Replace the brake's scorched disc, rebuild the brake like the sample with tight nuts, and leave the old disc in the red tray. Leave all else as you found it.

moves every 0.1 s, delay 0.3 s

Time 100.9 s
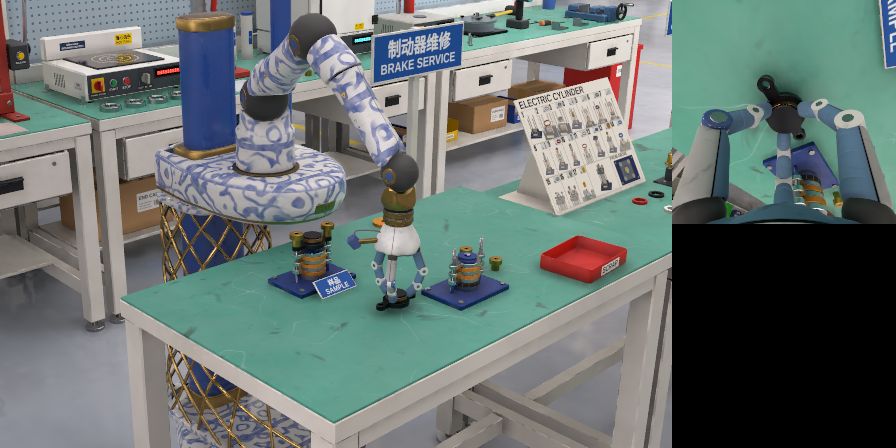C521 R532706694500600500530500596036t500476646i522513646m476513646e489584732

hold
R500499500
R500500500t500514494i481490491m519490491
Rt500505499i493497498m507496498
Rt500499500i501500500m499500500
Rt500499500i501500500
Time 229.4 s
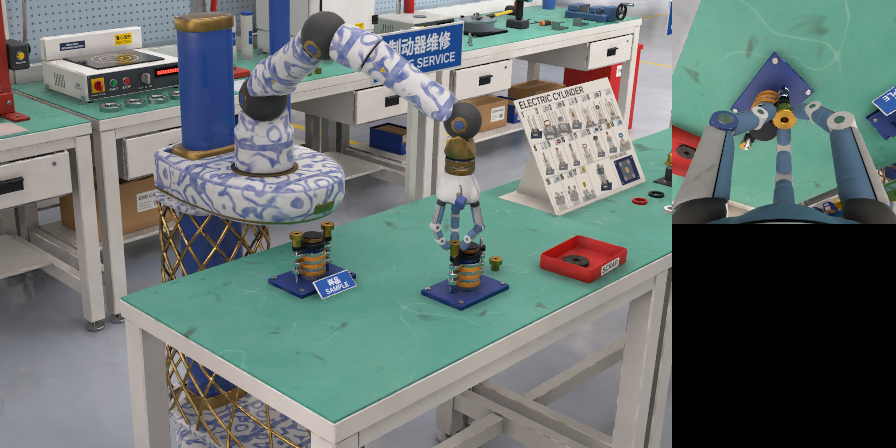C521 R562682707500600500426500567022t500481646i517509647m484510646e495582736

R499500499500555500500t500514493i479489488m518489489
R499499500500553500500
R499499500500554500500
R499500500500554500500
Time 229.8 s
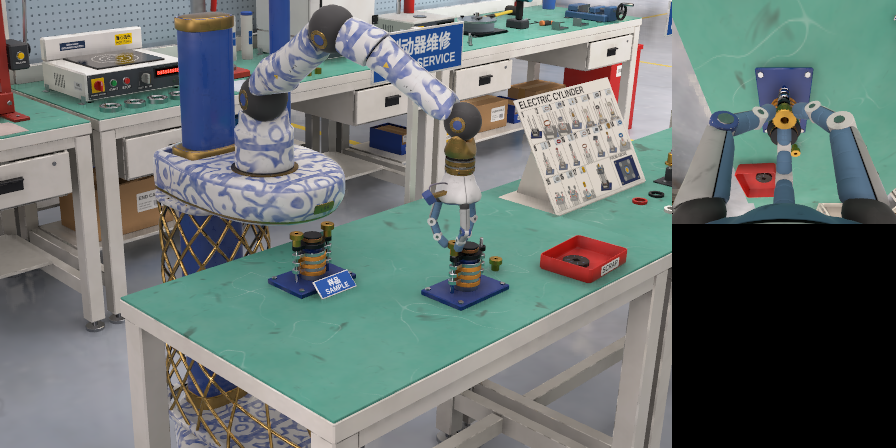C521 R562682707500600500498500600022t500482646i517509647m484509646e499579741

R499499500499553500500
R499499500499553501500
R499499500500554500500
R499499501500554500500e511497514
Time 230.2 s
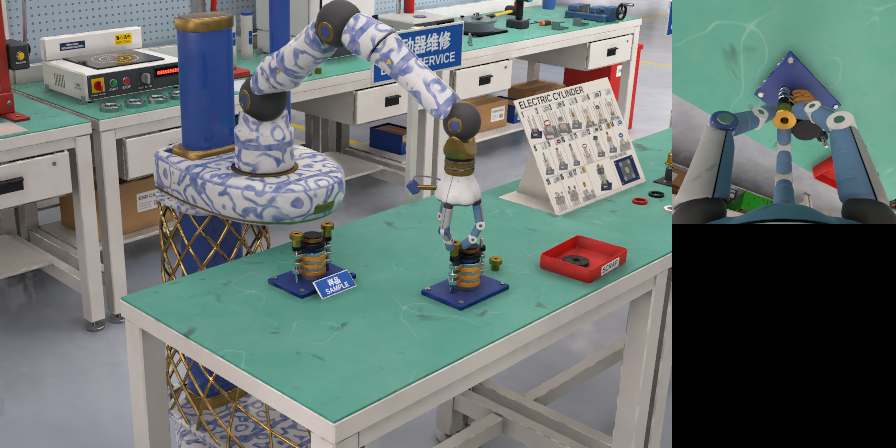C521 R562682707500600500572500569021t500482646i517509646m484509646e503578746

R499499501500555500500
R499500501500554500500
R499500501500553500500
R500499501500553501500
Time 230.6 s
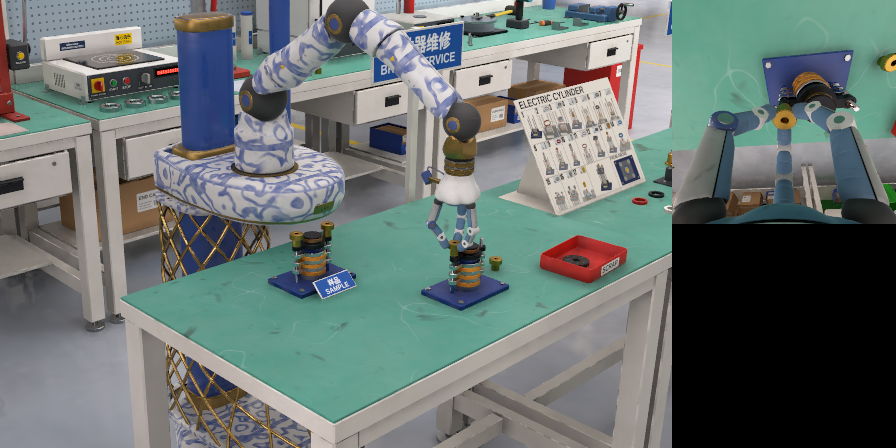C521 R562682707500600500600500493021t500482646i517509646m484509646e507577751

R500499501500554501500
R500500501499554500500
R500500501499553500500
R500499501500554500500i479490489
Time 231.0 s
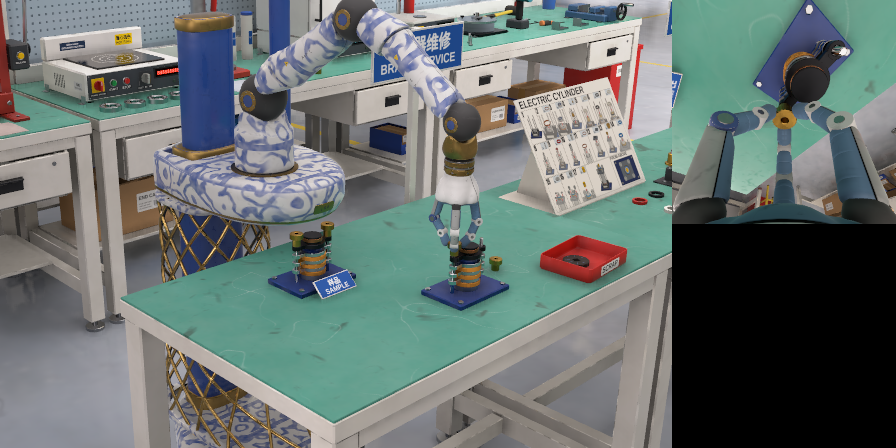C521 R561682707500600501562501421021t500482646i517509646m484509646e512577756

R500499501500554500500
R500500501500554501500
R501500500500554501500
R501500500499554500500
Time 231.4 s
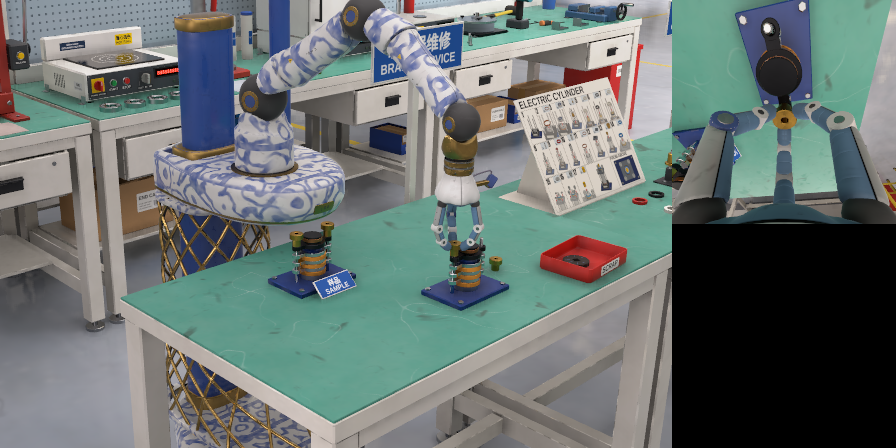C521 R562682707500600500485500401021t500482646i517510647m484509646e516578761

R500499500499553500500
R500500500500555500500
R500500500500555500500
R500499500500553501500
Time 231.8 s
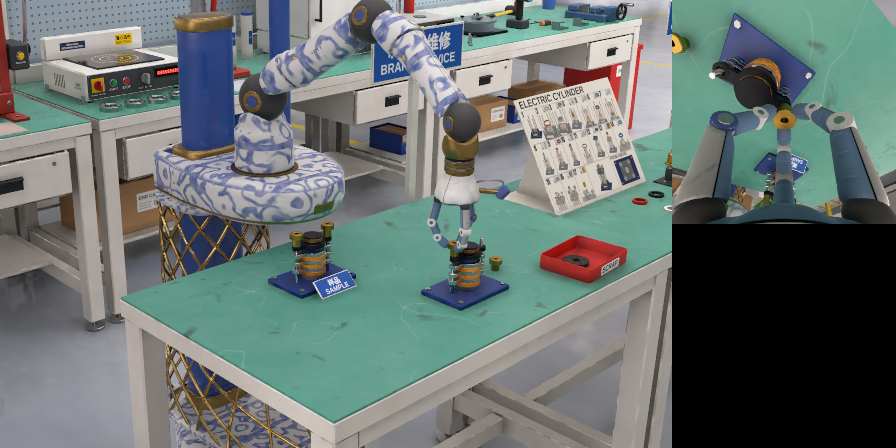C521 R562682707500600500417500444021t500482646i517510647m484509646e520580765

R500500500500554501500
R500500500499554500500t500510495i484491492m514492492
R500500500499554500500t500503499i495497498m505497498
R500500499500546500500t500499500i500501500m499500500
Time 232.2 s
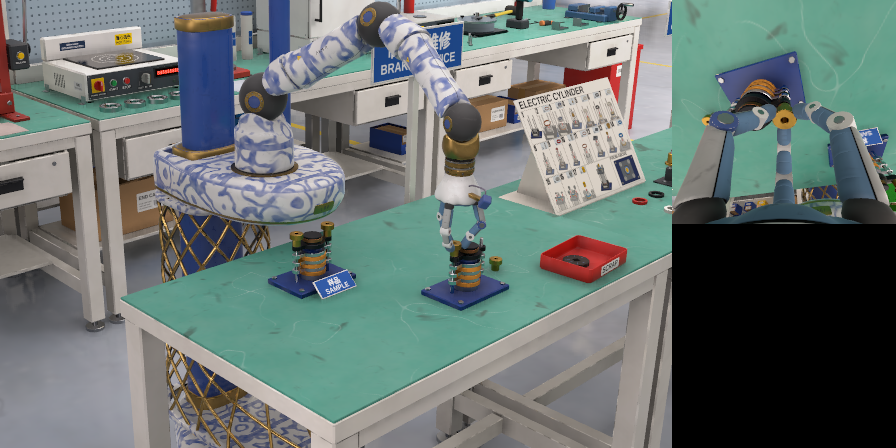C521 R562682707500600500403500523021t500482646i517510647m484509646e524583770

R500499499500508500500t500499500i501501500m499501500e503503502
R500499500500467500500t500498500i501501500m498500500
R500499501500449500500t500498500i502501500m499501500
R500499500500446500500t500495500i504502500m496503500
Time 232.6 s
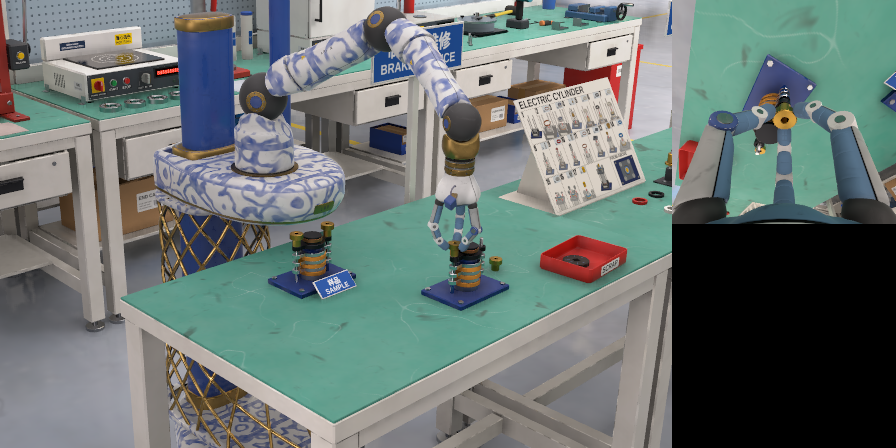C521 R562682707500600500428500569025t500480646i518511647m482511647e527585773

R499499500501446500500t500496500i504502499
R499499500501445500500i502501499
R500499500500445500500
R500500501500446500500t500499500m499500500
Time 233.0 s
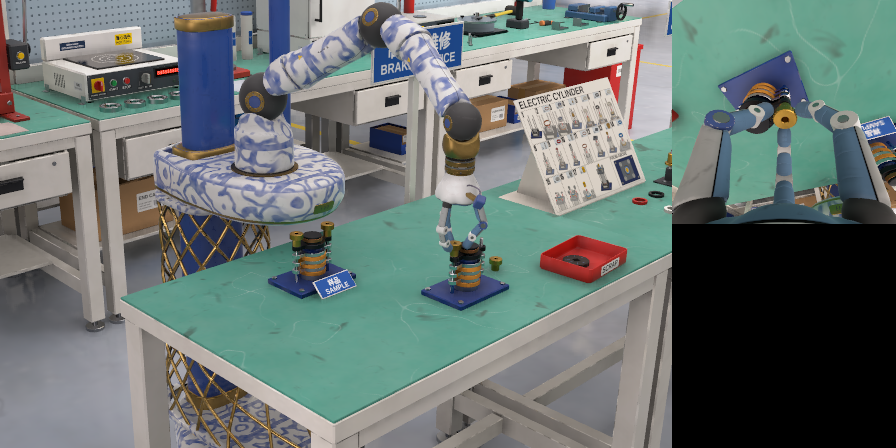C521 R562682707500600500400500497033t500476646i522513647m479512647e523582769

R499500501500447499500
R499500500501447499500
R499499499501445500500
R500499499500445500500
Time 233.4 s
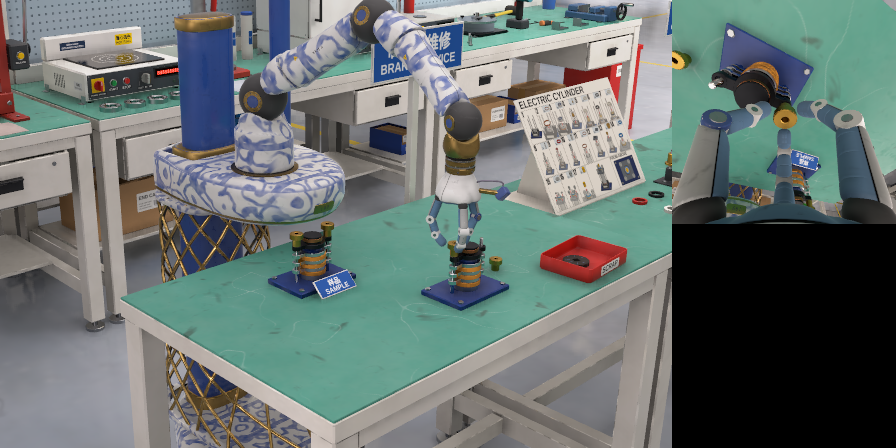C521 R562682708500600500435500424036t500474646i522513646m478513647e519579764

R500500500500447500500
R499500500501447500500
R499500500501446500500
R499499499500445500500
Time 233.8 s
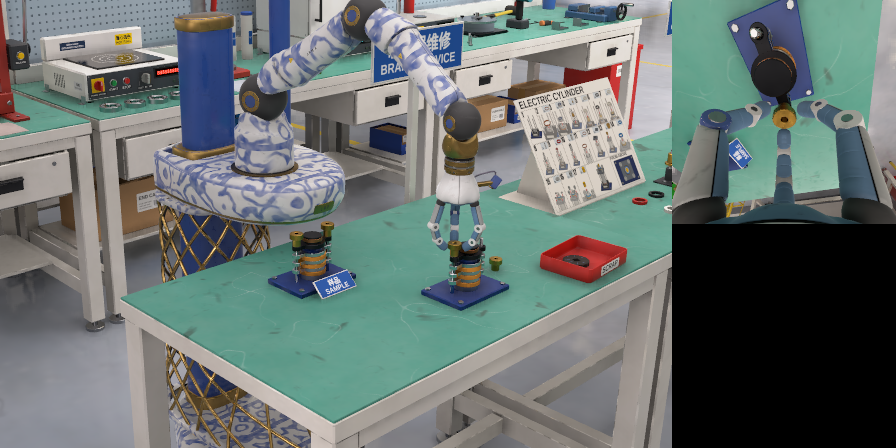C521 R562682707500600500513500401036t500474646i522513646m478513647e514577759

R500499500500447500500
R500500500501447500500
R500500499501446500500
R500500499500446500500e493501491
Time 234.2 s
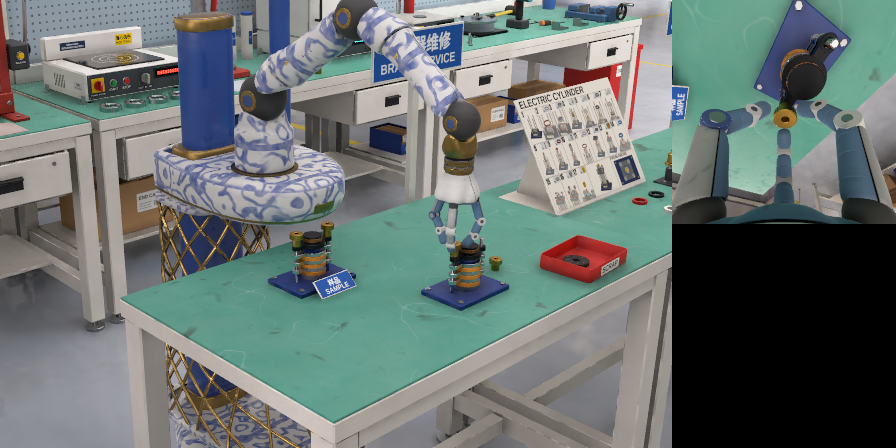C521 R561681707500600500582500442036t500474646i522513646m478513647e510576754

R500500500500446500500
R500500500501446500500
R500500500501446500500
R500500500500446500500
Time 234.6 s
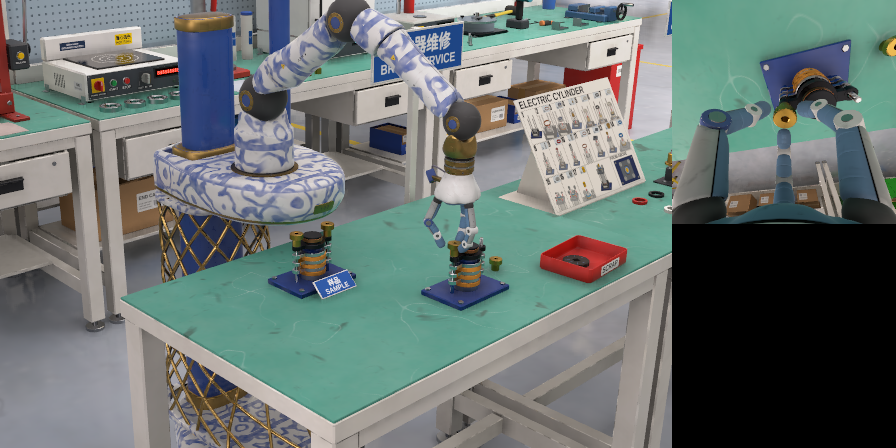C521 R562682707500600500598500521036t500474646i522513646m478513647e506577750

R500500500500446500500
R500500500501446500500
R500500500501446500500
R501500501500446500500t500502501i498499501m503498500
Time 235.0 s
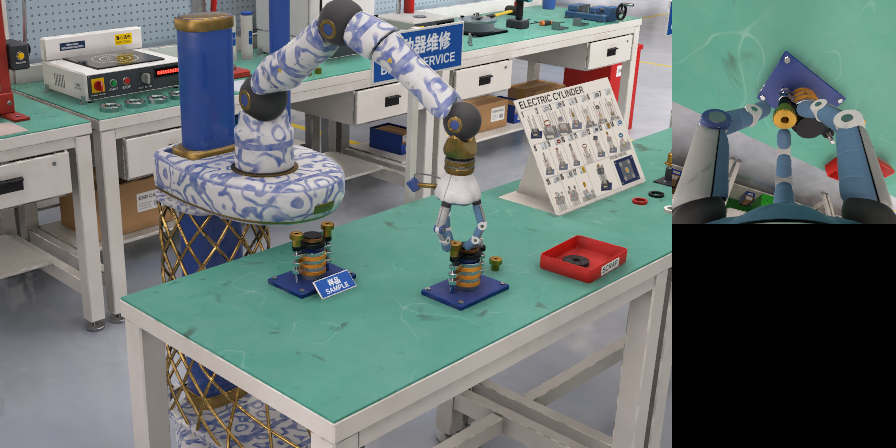C521 R562682707500600500550500586036t500474646i522513646m478513647e502578745

R500499501500446500500t500504501i496498501m505497500
R500500500500446500500t500504500i496498500
R500500500501447500500t500506500i495497500m505497500
R500500501501450500500t500506500i495497500m505497500
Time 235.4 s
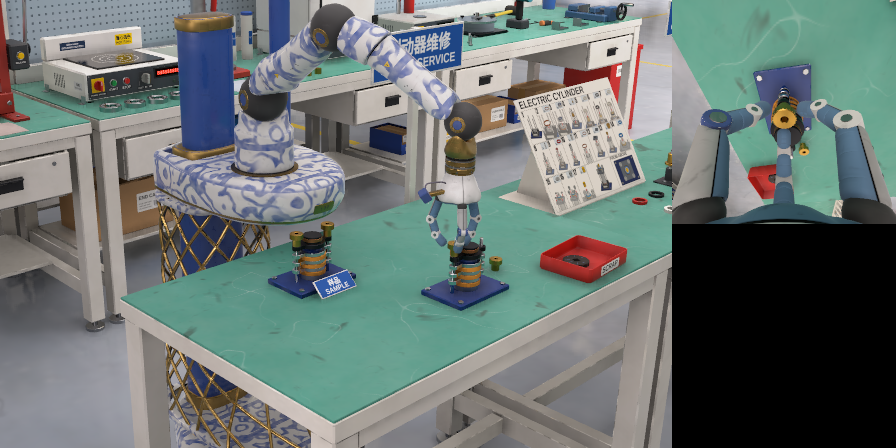C521 R562682707500600500470500595032t500476647i521512647m480512647e498580740

R500500500500469500500t500505500i498498500m505497500
Rt500504498i495496497m505498497
Rt500509495i488492493m513494493
Rt500511494i485490491m515492491
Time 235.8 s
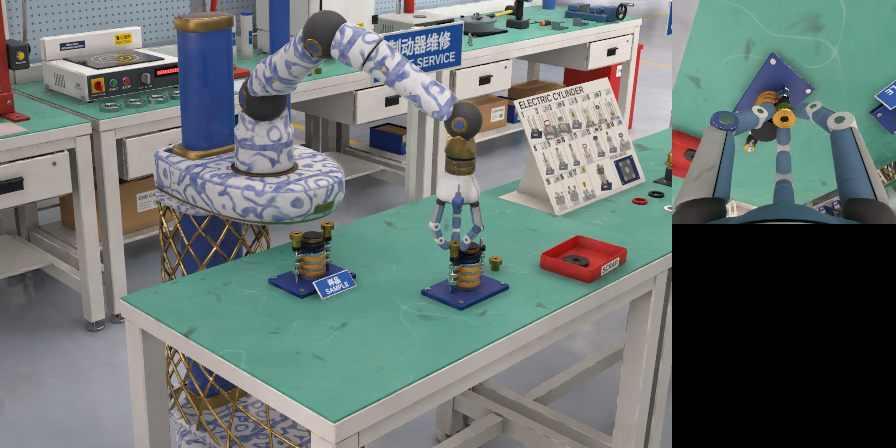C521 R562681707500600500417500555024t500480648i518511648m483509648e495582736

R500500500500504499500i486491492
R500499500500523499500
R500499500500543500500m514493493
R500499500500553500500t500511495i485492492m514492492
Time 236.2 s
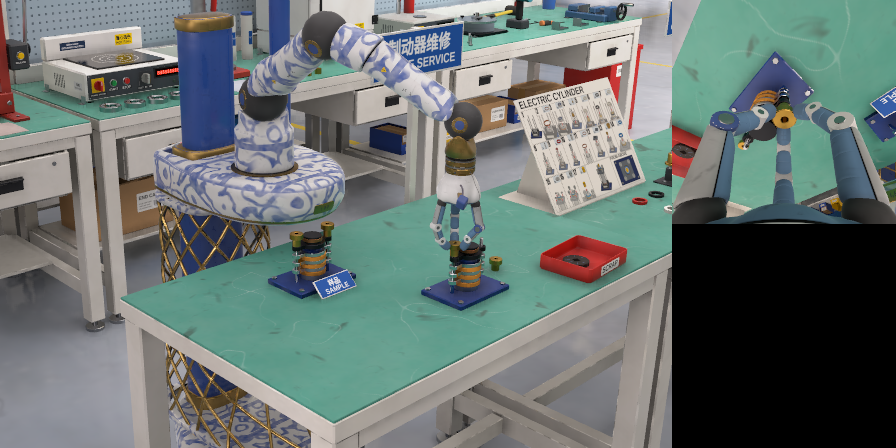C521 R562682707500600500418500557022t500481646i517510647m484509646e495582736

R499499499500554500500t500512494i483491491m516490491
R499499499500554500500t500514494i481490490m517489490
R499499500499554500500t500514493i480489489m519489489
R499499500499554501500
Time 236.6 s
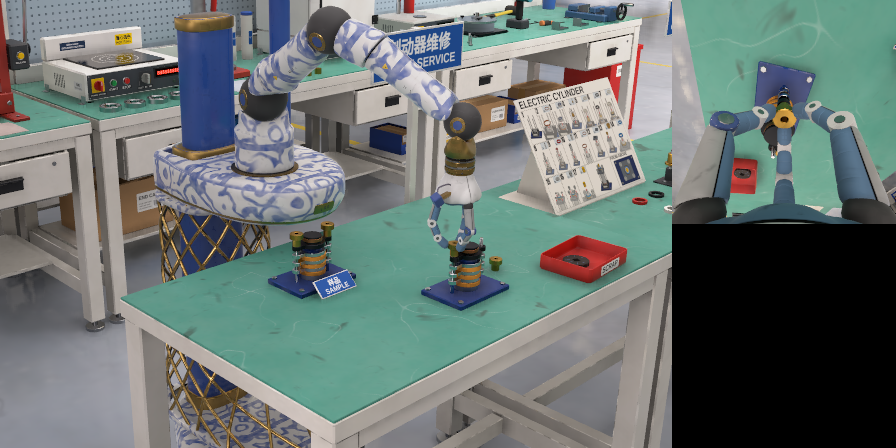C521 R562682707500600500477500597022t500481646i517510646m484509646e498580740

R499499500500554500500
R499499500500554500500
R499499500500555500500
R499499500500554500500
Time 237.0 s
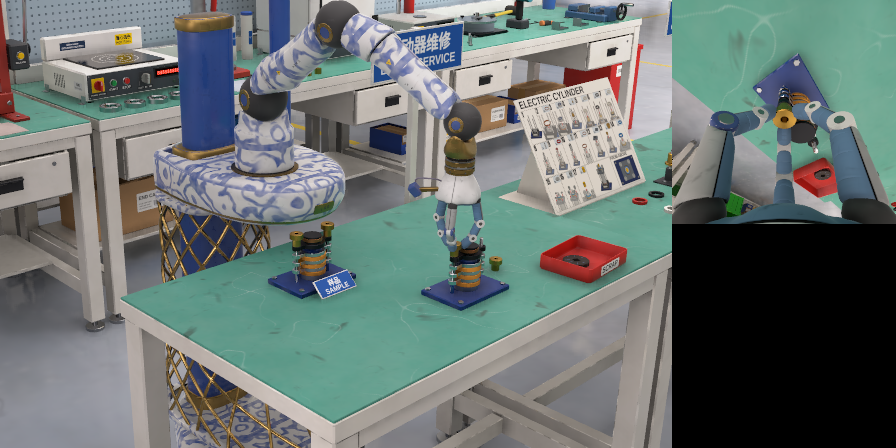C521 R562682707500600500556500583021t500482646i517509646m484509646e502578745

R499499501500554500500
R499499501500554501500
R499499501500554501500
R499500501499553500500i480490489m518488489
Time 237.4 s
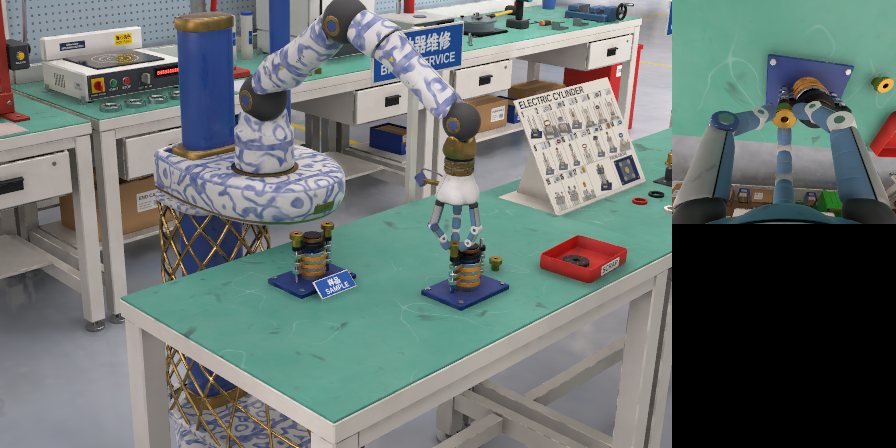C521 R562682707500600500599500514021t500482646i517510646m484510646e506577750

R500499501499554500500
R500499501500555500500
R500500501500554500500
R500499501500554500500
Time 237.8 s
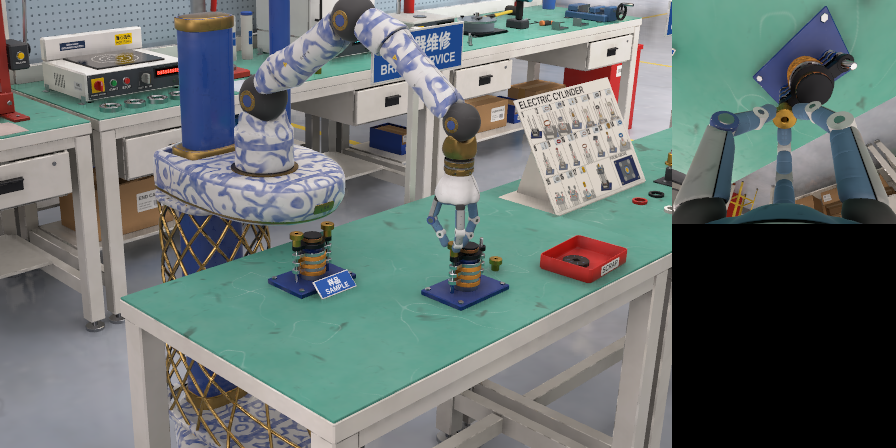C521 R561682707500600500577500436021t500482646i517510646m484509646e510577755

R500499501500553500500
R500500501500554501500e513504514
R500500501500555501500
R500500501499554500500
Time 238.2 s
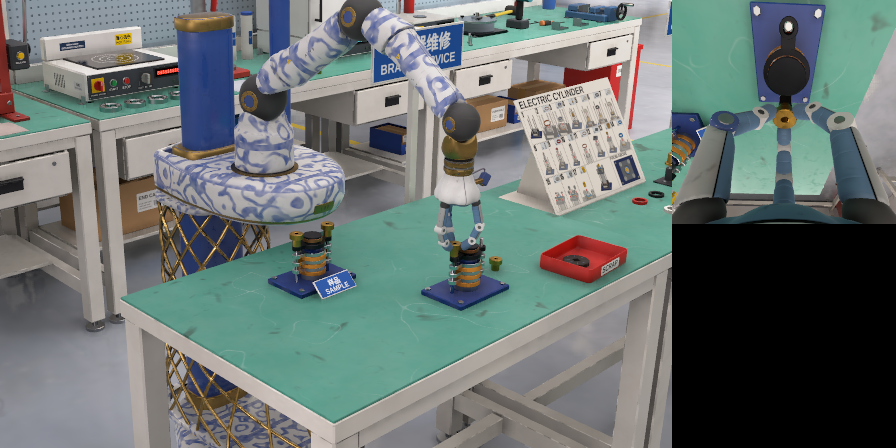C521 R561682707500600500506500400021t500482646i517510646m484509646e514577759

R500499500499553500500
R501499500500554500500
R501500500500555500500
R500500500500553501500
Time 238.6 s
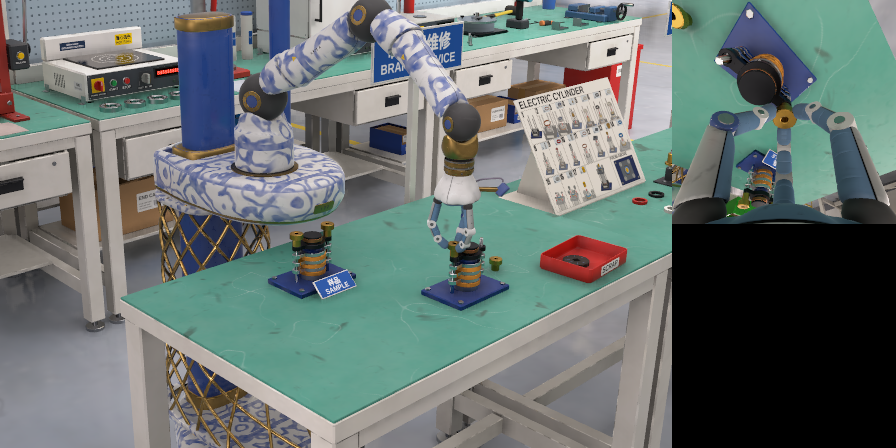C521 R562682707500600500430500428021t500482646i517510646m484509646e519579765

R500499500500554501500
R500500500500554500500
R500500500499554500500t500510495i485492492m514491492
R500499500499554501500t500504499i495497498m505497498
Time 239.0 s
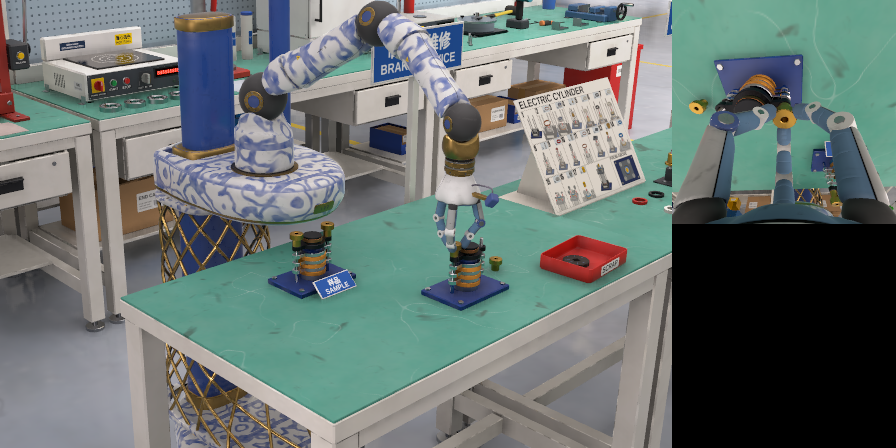C521 R562682707500600500400500504021t500482646i517510646m484509646e524582769

R500500500500546500500t500499500i501500500m499500500
R500500499500507500500t500499500i501501500m499501500
R500499500500467500500t500498500i501501500m498500500
R500499500500449500500t500498500i501501500m498501500
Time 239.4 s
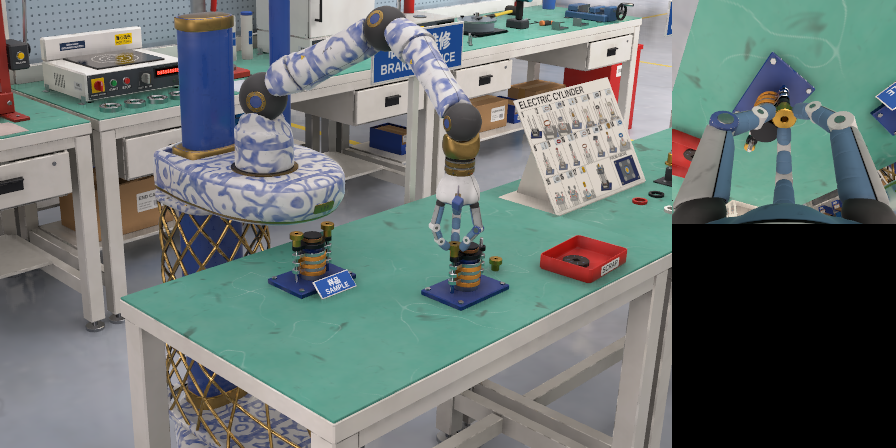C521 R562682707500600500431500573024t500481646i518510647m484510647e527585773

R499499500500445500500t500495500i503502500m496503500
R499499501501445500500t500496500m496503500e492494492
R500499500501446500500t500497500i503501500
R500499500500445500500
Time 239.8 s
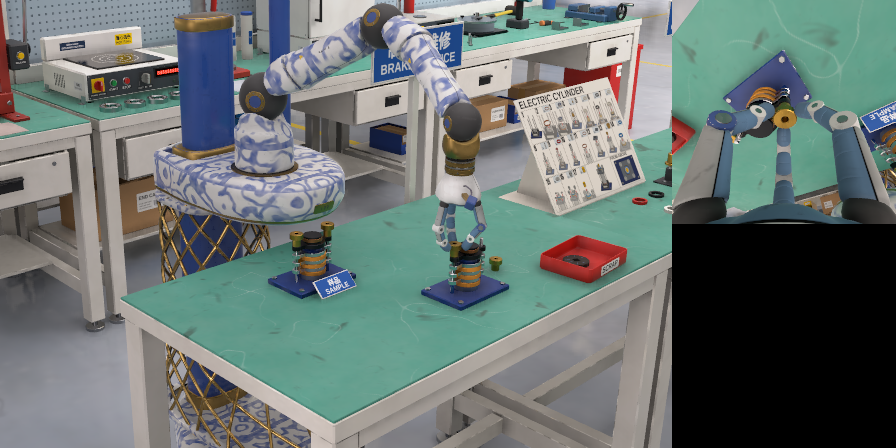C521 R562682707500600500401500516030t500477647i520512647m481511647e524582769

R499500500500445499500
R499500500501445499500
R499500500501445500500
R500499500500445500500
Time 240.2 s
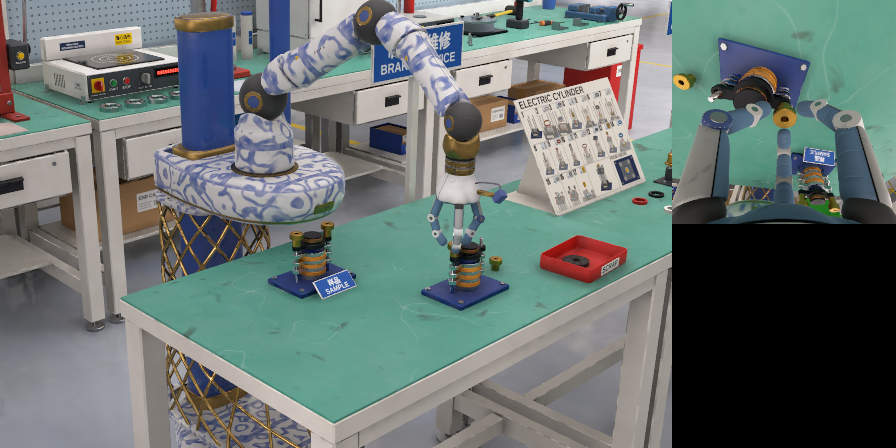C521 R562682707500600500422500438036t500474647i523513647m477513647e520580766

R500499500500445500500
R499500500501446500500
R499500500501445500500
R500499500500446499500
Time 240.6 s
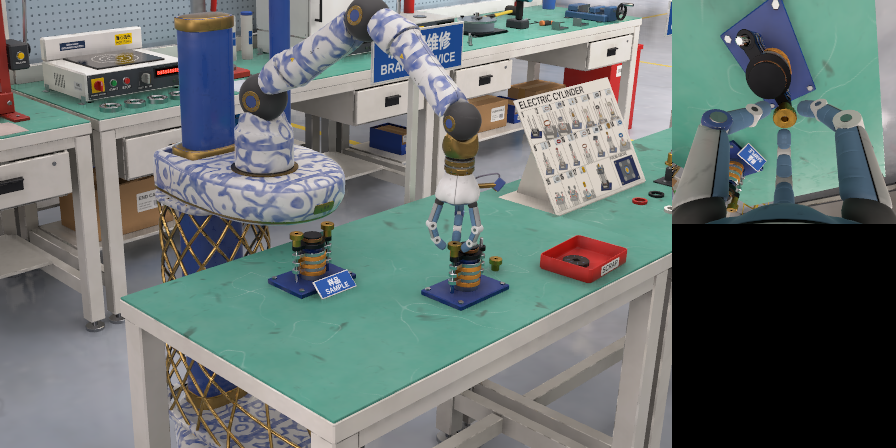C521 R562682707500600500495500400036t500474647i523513647m477513647e516578761

R500499500500446499500
R500500499501446500500
R500500499501445501500t500503500i497498500m503498500
R500500499500445500500t500505500i495497500m505497500
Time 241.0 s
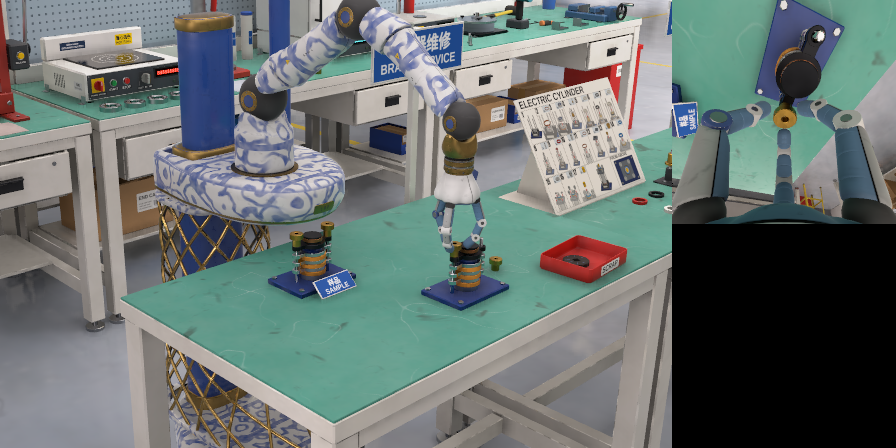C521 R561682707500600500571499429036t500474647i523513647m477513647e511576756

R500500500500445500500t500505500i495497500
R500500500500445500500t500505500i495497500m505497500
R500500500501450500500t500505500i494497499m505497499
R499500500501469500500t500501500i498499499m502499499
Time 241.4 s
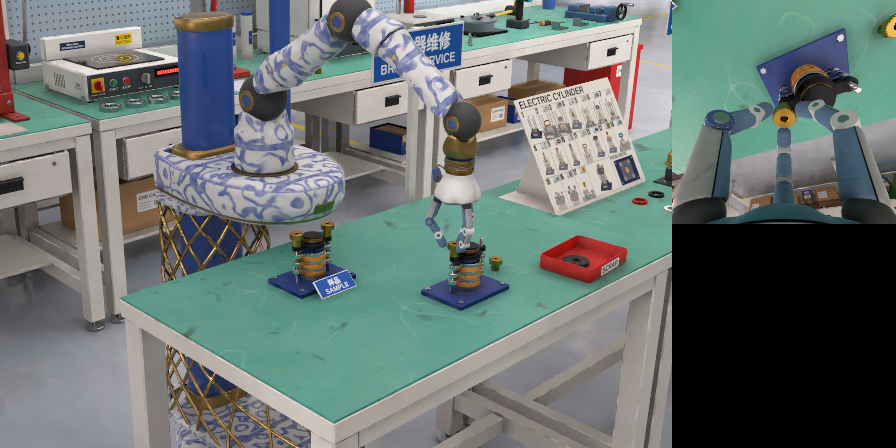C521 R562682707500600500600500507027t500479647i519511647m481511647e507577750

R499500500500489500500t500506497i492494496m509496496
R500500500t500511494i485490491m516492491
Rt500513494i483488490m518490490
R500499500500504500500t500510496i487491493m515492493
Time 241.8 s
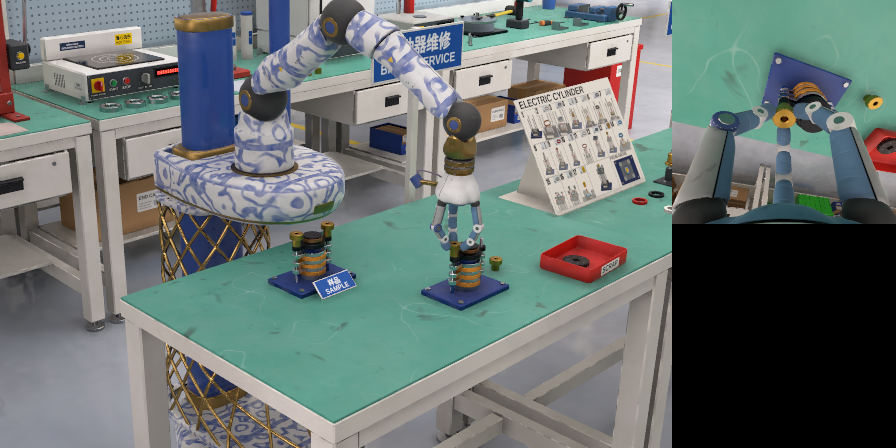C521 R562682707500600500585500553024t500481647i517511647m482510647e504577747

R500499500500523500500m514493493
R499499500500544500500
R499499500499554500500t500511495i485492492m514491493
R499500501499555500500t500512494i482491490m515489491
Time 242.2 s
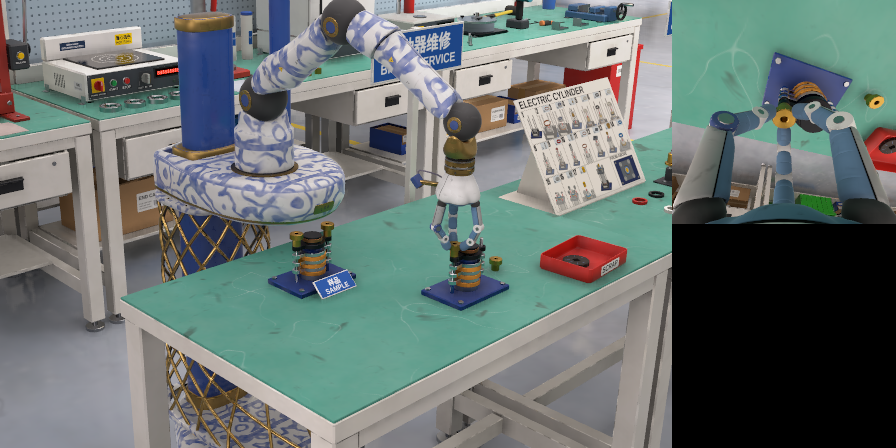C521 R562682707500600500592500540022t500481646i517509647m484510646e505577748

R499500501500554500500t500513493i480490489m517488490
R500499501500555500500t500514493m518488489
R500499501500554500500i480489488
R500499501500555500500
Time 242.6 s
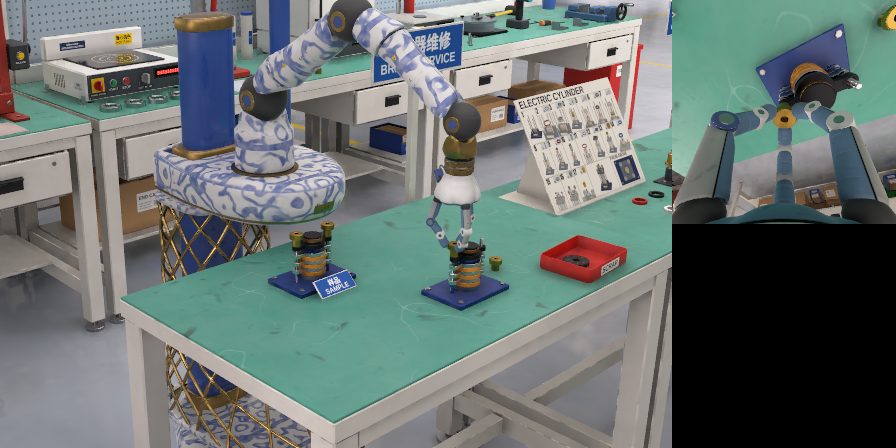C521 R561682707500600500591500459022t500482646i517509647m484510646e509577753

R500499500499554500500
R500499501499555500500e513502515
R500499501500554500500
R500499500500554500500
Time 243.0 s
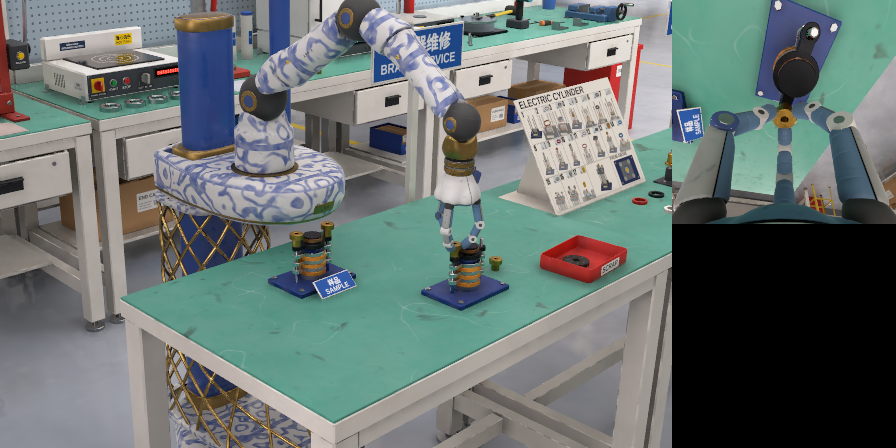C521 R562682707500600500530500405021t500482646i517509646m484510646e513577758

R500499500500555500500
R500500500500554501500i480490489m517487490
R500500500500554501500
R500499500499554500500
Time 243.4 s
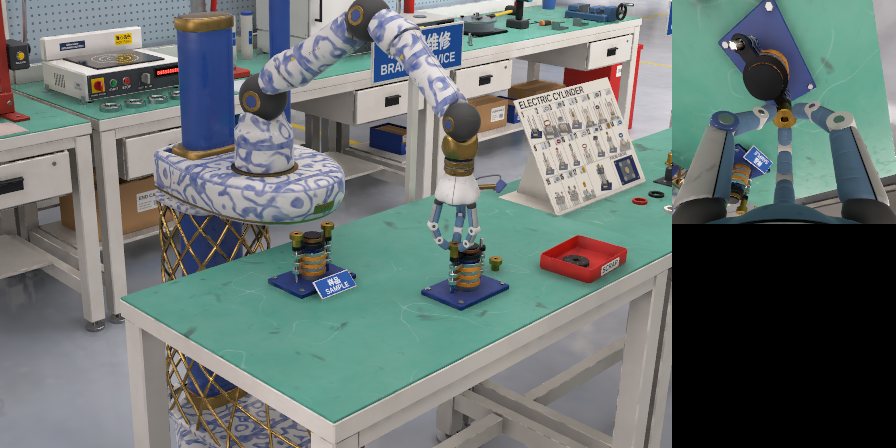C521 R562682707500600500449500414021t500482646i517509647m484510646e518579763

R500499500499555500500
R500500500500554500500
R500500500500554501500
R500499500500551501500
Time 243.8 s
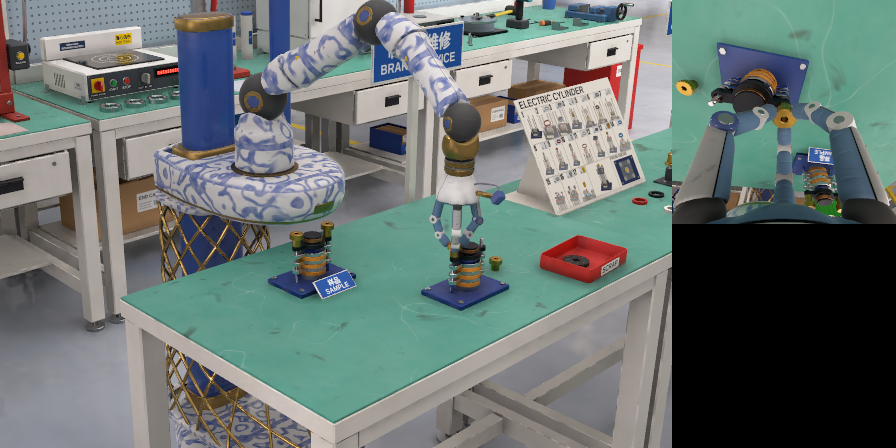C521 R562682707500600500402500481021t500482646i517509647m484510646e523581768

R500499500500532500500
hold
hold
hold
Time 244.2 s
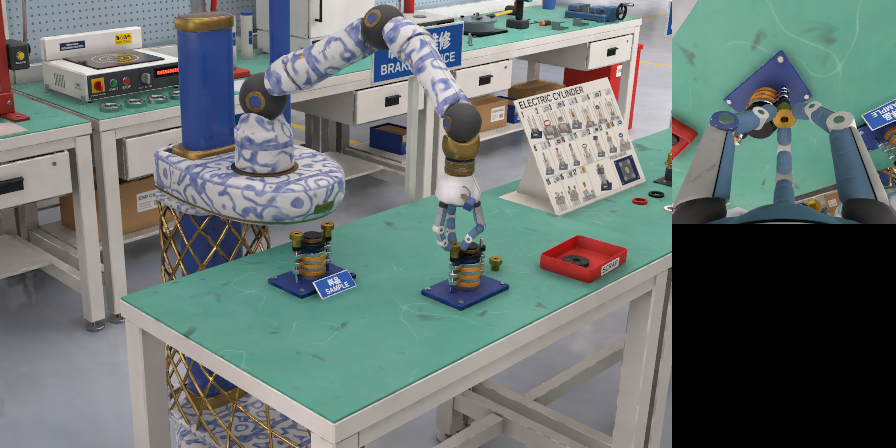C521 R562682707500600500412500547021t500482646i517509647m484510646e526584771

Rt500507497i489495495m509493495
Rt500499500i499500500m501500500
Ri501500500m499500500
Rt500499500i501501500m499501500
R500500500t500498500i501501500m498501500
Rt500497500i502501500m498501500
Rt500493500i506504499m494503499
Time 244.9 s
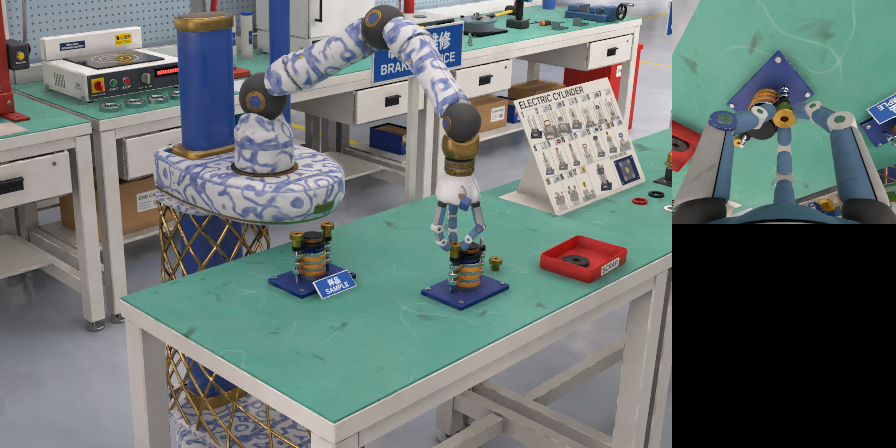C521 R562682707500600500412500548026t500480646i519511647m482511647e526584771

Ri505503499
Rm496502500
hold
R500496500
R500490500
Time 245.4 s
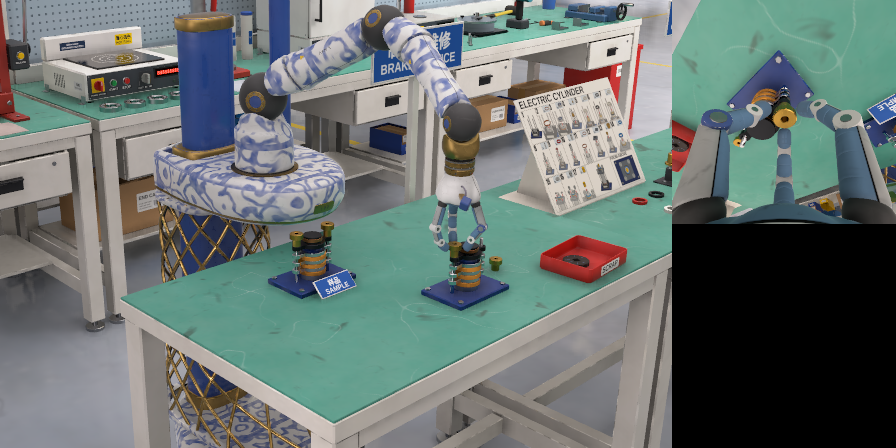C521 R562682707500600500412500548038t500473646i523513646m477514646e526584771

R501484502500499500500
R502479504500496500500
R508481511500485500500
R516489522500469500500
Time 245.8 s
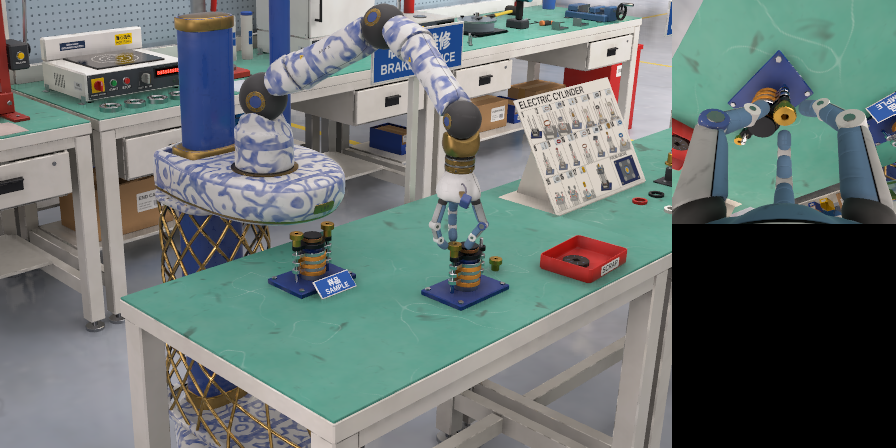C521 R562679707500600500412500547040t500472646i524514646m476514647e525582772

R525498532500457500500
R532502541500449500500
R534503545500446500500
R534503546500446500500
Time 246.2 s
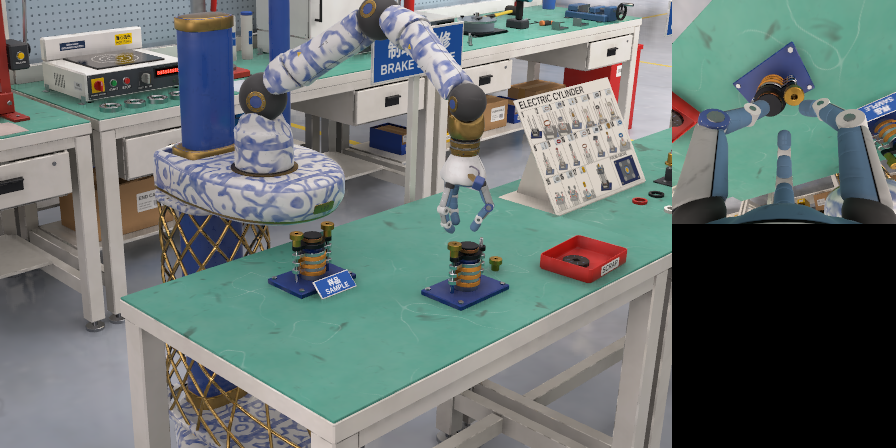C521 R567673714500600500401500516040t500472646i524514646m476514647e523578776

R532507543500446500500e507505512
R528515537501446500500e509510507
R521521528501445500500
R511524514501446499500
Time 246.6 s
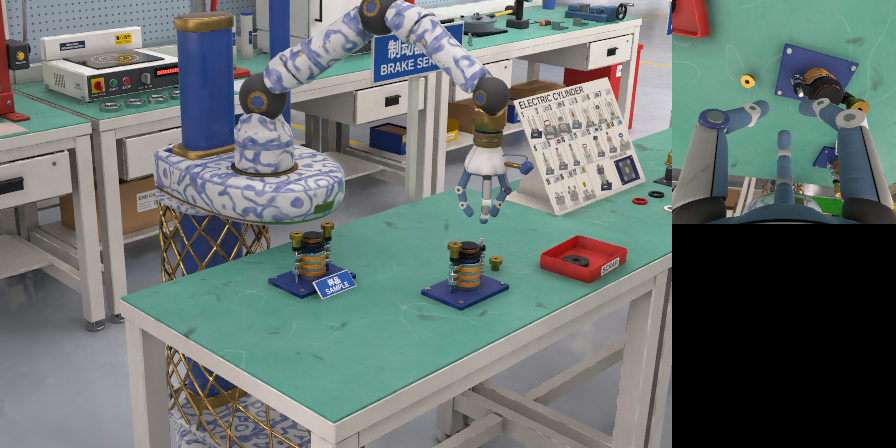C521 R582674734500600499422499438040t500472646i524514646m476514647e525578782

R504523505501445499500
R501519501501445500500
R500517500501446500500
R500516500501446499500
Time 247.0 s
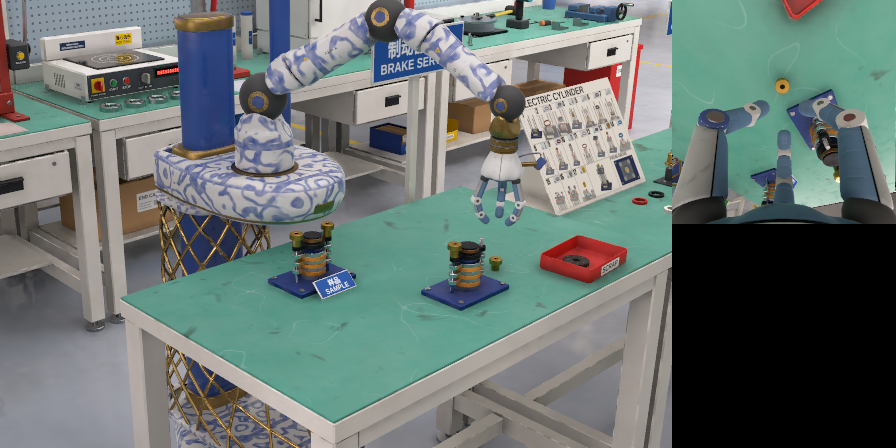C521 R590684744500600500495500400040t500472646i524514646m476514647e528583779

R499517500500446500500
R499517500500448500500
R500515500501457500500
R500512500501470500500
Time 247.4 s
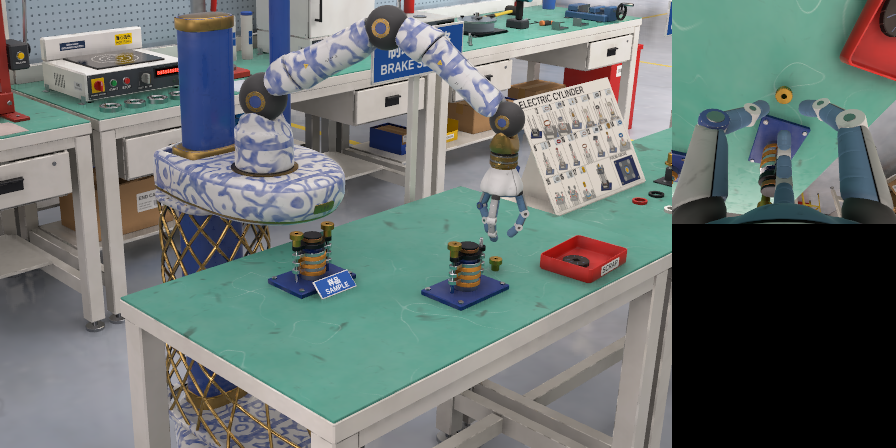C521 R590692744500600500571500430040t500472646i524514646m476514647e528586773

R500509500500484500500
R500504500500493499500
R500501499500497500500
hold
